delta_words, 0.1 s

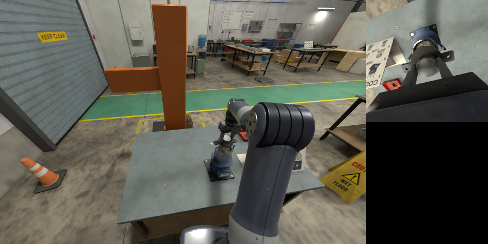R 255 521 507, 0 100 0, -99 0 -14, 50. Base. Camera 1580, 0 61 79, 100 0 0

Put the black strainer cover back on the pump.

R right 1 down 9 near 9 close 10 B500500500
